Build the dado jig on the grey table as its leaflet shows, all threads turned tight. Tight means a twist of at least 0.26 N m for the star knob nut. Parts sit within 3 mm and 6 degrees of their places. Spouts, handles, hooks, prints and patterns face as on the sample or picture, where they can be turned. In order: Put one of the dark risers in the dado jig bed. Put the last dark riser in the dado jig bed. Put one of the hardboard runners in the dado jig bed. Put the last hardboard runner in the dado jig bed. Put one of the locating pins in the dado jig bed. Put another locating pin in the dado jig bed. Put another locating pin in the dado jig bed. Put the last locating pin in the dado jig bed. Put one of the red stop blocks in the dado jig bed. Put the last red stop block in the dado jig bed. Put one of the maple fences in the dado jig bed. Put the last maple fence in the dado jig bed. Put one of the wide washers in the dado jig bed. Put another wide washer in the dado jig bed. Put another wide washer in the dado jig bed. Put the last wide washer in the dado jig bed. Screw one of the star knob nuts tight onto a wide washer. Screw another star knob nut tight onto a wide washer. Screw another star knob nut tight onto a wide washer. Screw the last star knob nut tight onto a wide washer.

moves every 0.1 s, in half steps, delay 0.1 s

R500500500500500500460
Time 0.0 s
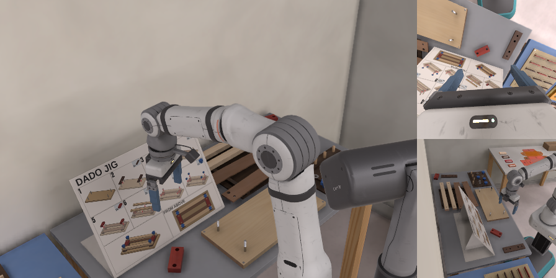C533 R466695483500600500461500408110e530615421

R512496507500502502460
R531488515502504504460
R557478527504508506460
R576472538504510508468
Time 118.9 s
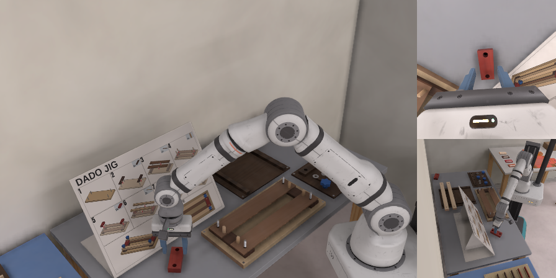C533 R465755491501600501400501507050e541644489

R500522500
R500544500
R500550500
R500538500
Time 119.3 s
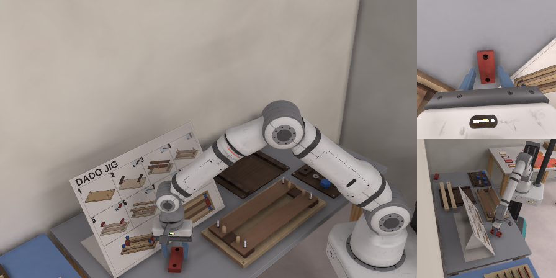C533 R465761491501600500400501507050e539646489

R502522500
hold
hold
hold
hold
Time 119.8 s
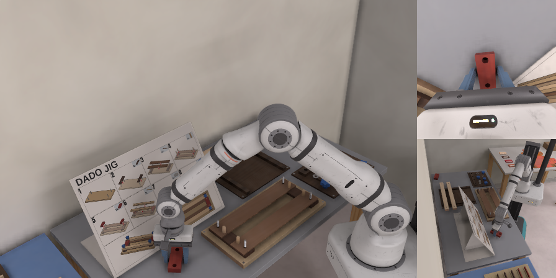C533 R465765491501600500400500507050e537648489

R500500500500500500460
R500500500500500500460
R500500500500500500460
R502498500500500500460
R502498500500500500490
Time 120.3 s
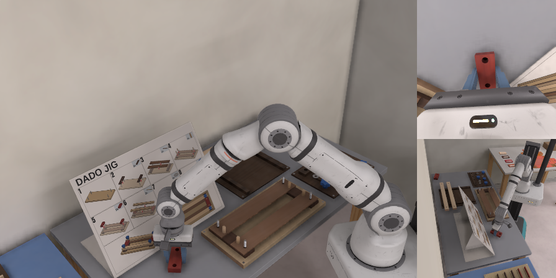C533 R465765491501600500400501507038e537648489

R500498500500500500490
R500496500500500500490
R500480500
R504456502500496502500
R522434509500482502500
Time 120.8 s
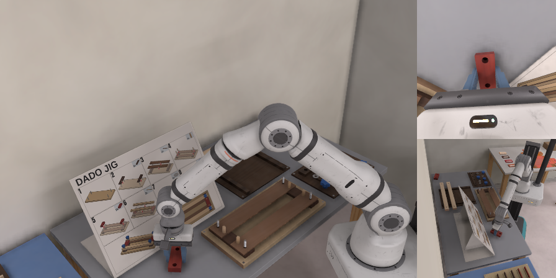C533 R465764491501600500400501507037e537647489

R543426516500468500500
R561438523500462498500
R571458527500462498500
R575476530500462498500
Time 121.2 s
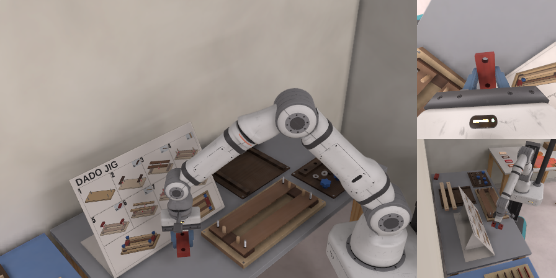C533 R473750494500600500401500487037e548637490

R577484530500462500500
R579490530500462500500
R579492530500460500500
R579496532500460498500
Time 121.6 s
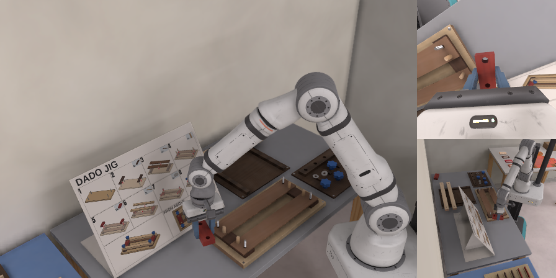C533 R490747500500600500408500460037e560628493

R577500530502462498500
R563510525502470500500
R543516518500478500500
R522512509500486498500
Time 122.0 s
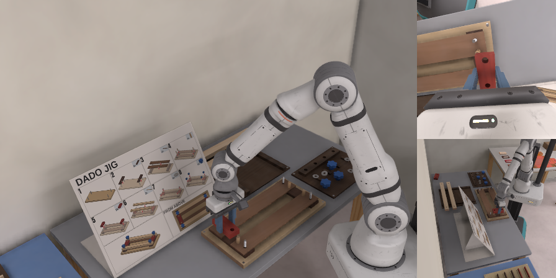C533 R505747506500600501422500437037e570623495

R506504502
hold
hold
R500500500
